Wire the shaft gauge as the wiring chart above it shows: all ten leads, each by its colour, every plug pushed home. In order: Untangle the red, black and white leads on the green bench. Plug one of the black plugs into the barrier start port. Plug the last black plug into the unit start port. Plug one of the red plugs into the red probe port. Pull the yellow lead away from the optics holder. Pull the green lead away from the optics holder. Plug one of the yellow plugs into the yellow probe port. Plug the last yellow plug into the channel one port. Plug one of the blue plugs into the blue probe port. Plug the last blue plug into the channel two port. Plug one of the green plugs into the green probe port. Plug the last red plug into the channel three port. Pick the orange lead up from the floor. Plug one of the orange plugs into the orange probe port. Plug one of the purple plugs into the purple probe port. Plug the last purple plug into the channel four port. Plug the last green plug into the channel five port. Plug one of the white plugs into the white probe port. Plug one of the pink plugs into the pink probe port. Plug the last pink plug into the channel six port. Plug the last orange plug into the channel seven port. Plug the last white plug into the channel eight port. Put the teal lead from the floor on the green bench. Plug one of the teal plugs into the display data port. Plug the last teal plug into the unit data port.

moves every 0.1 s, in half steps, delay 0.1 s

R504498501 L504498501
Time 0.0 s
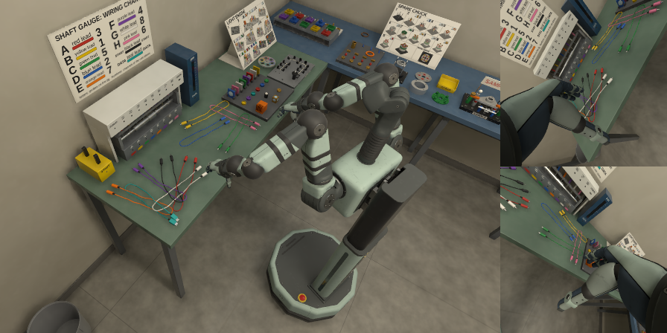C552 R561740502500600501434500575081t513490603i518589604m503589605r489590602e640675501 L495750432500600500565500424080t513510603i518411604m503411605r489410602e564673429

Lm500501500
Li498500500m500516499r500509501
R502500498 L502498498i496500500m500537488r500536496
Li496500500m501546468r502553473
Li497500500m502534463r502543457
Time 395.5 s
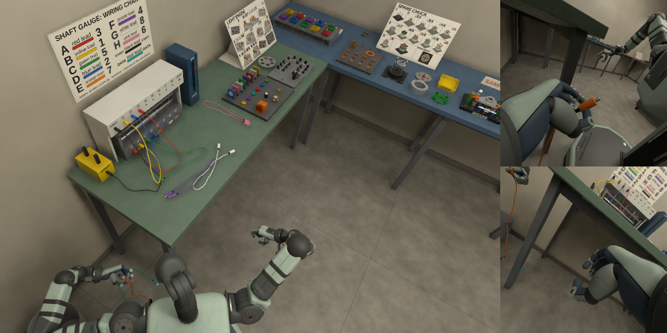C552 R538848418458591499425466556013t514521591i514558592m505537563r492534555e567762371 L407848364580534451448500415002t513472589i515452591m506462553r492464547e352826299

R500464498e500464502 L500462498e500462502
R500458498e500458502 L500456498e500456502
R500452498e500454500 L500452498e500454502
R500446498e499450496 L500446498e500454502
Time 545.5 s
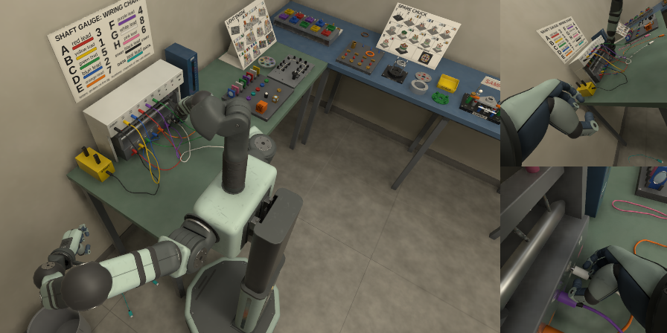C552 R427802553432573502552546572014t514521591i514558591m505536563r492534556e476710488 L395750362516591539526534410013t514479590i514442591m506463562r492466555e438669302

R523500486502492502500
R521500488501492504500m500500501
R514500489501494504500m500500499
Rm500500498
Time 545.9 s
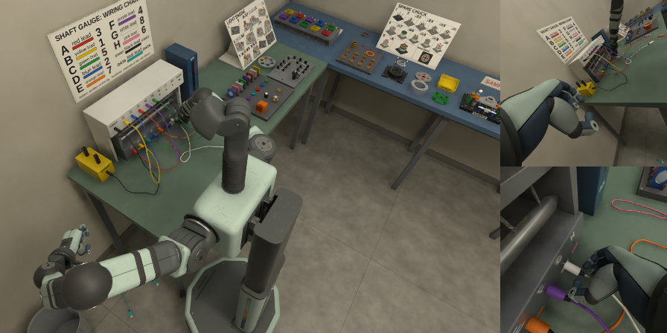C552 R430803550430572499547546575014t514521591i514558591m505537564r492534556e477707488 L396750362516591539526534410013t514479590i514442591m506463562r492466555e438669302

R504498499
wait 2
Rt500501500i500499500
Rt500505500i500495500
hold
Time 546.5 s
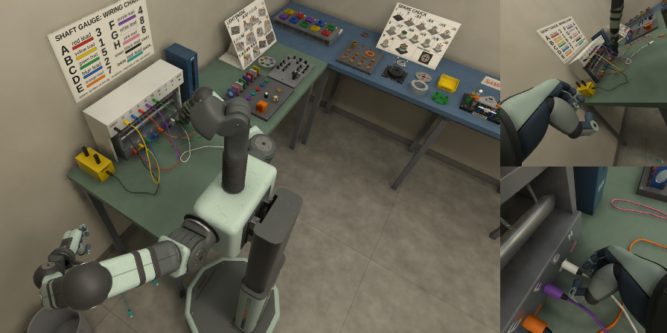C552 R431803550430572499547546576012t514522591i514556591m505537562r492534556e477706489 L395750362516591539526534410013t514479590i514442591m506463562r492466555e438669302

Ri500495500
Rt500502500i500495500
Ri500495500
Rt500502500i500495500
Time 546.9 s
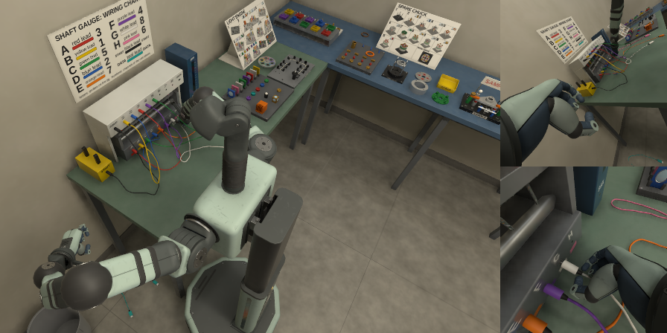C552 R431803550430572499547546575006t514526591i515551592m505537562r492534556e477706489 L395750362516591539526534410013t514479590i514442591m506463562r492466555e438669302

Rt500503500i500495500
Rt500503500i501495500
Rt500504500i501495500
Rt500504500i500500499
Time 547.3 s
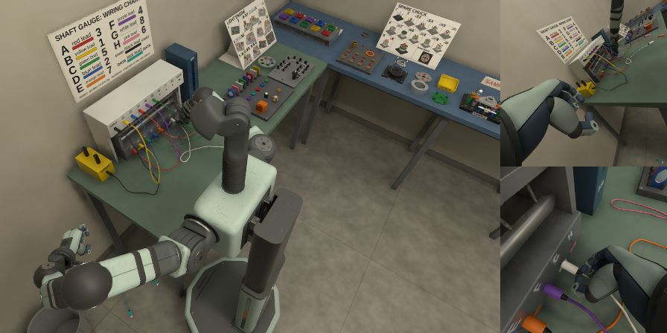C552 R431803550430572499547546575000t514529591i516546592m505537562r492534556e477706489 L395750362516591539526534410013t514479590i514442591m506463562r492466555e438669302

Rt500504499
Rt500501498i500496498
Rt501503497i501493497m500500498r500500498
Rt501504497i502492497m500500497
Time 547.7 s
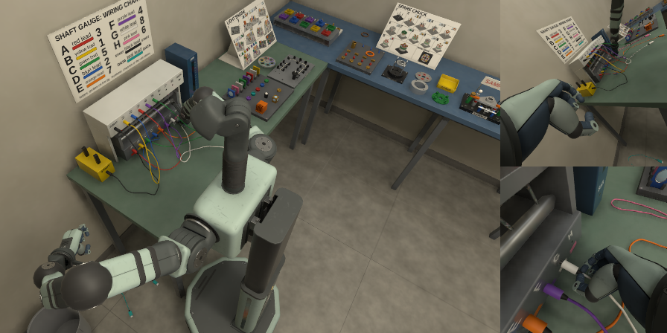C552 R431803550430572499547546575000t514531590i516546592m505537562r492534555e477706489 L395750362516591539526534410013t514479590i514442591m506463562r492466555e438669302

Ri501493497r500500497
Rm500500497
Rt500504498i500495497r500500498
Rm500500497r500500498
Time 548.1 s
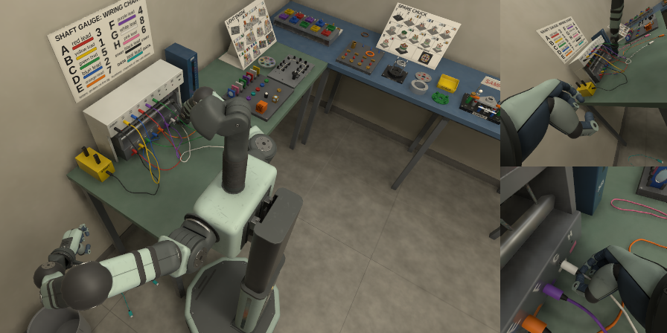C552 R431803550430572499547546575000t515530590i516544592m505537558r492534552e477706489 L396750363516591539526534410013t514479590i514442591m506463562r492466555e438669302

R500496502r500500498
R499492504m500500497r500500498
R493492507
R486492508t501506498i501494497m500500498r500500498
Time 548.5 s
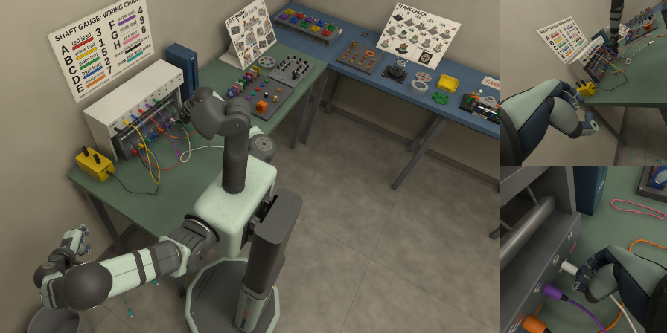C552 R431802551430572499547546575000t514530590i516544592m505537555r492534550e477706489 L396750362516591539526534410013t514479590i514442591m506463562r492466555e438669302

R478492508m500501498r500501498
R474492509
R474492507
R481494504
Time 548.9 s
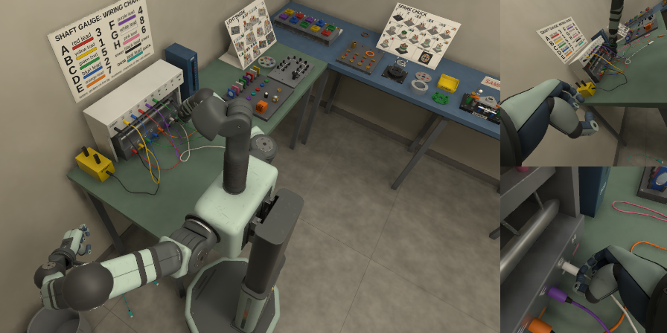C552 R429802552431572499548546575000t513530590i516545592m505538553r492535548e477708489 L396750362516591539526534410013t514479590i514442591m506463562r492466555e438669302

R485494505r500501499
R487494504
R491496504
R493496503
hold
